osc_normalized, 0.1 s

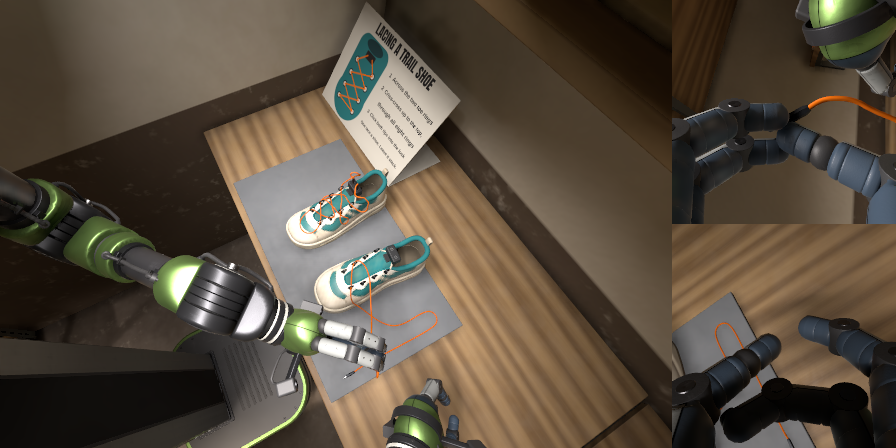R 490 -274 213, 58 -11 -81, -42 -89 -19, 0, tips 0 -11 146, 12 18 146, -12 -21 97. L 424 -159 347, 71 -69 10, 5 -10 -99, 0, tips 0 5 129, 12 -6 132, -12 -3 130. Base. Camera 361 -136 800, 19 37 -91, 89 -45 0

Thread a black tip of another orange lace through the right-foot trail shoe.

[-0.006, 0.070, -0.037, 0.015, -0.018, 0.113, 1.00, 0.000, 0.000, 0.000, 0.000, 0.000, 0.000, 0.000, 0.000, 0.000, 0.010, 0.016, -0.131, -0.048, 0.052, -0.054, 0.99, 0.000, 0.000, 0.000, 0.000, 0.000, 0.000, 0.000, 0.000, 0.000, 0.000, 0.000, 0.000]
